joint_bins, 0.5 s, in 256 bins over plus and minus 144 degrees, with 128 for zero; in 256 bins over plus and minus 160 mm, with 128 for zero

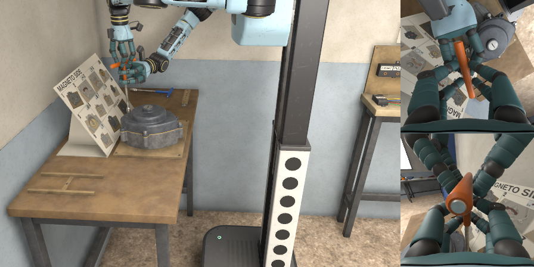R joints 57 44 -104 83 46 40 106, 518 -47 1091, 45 89 1, 89 -45 -1, 0, tips 18 -5 130, 19 4 130, -19 6 130, -19 -5 130. L joints 93 -3 -103 60 -81 80 -161, 510 -59 1145, 0 0 -100, -73 69 1, 13, tips 18 9 130, 19 -21 131, -19 -13 131, -19 17 131. Torso joints 924. Base. Camera 156 1165 1520, 5 -88 -47, -100 -6 0

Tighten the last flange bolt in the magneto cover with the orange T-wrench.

128 128 128 128 128 128 128 0 128 128 128 128 128 128 128 128 128 128 128 128 128 128 128 128 128 128 128 58 128 136 129 128 129 128 128 123 128 128 129 128 128 128 128 128
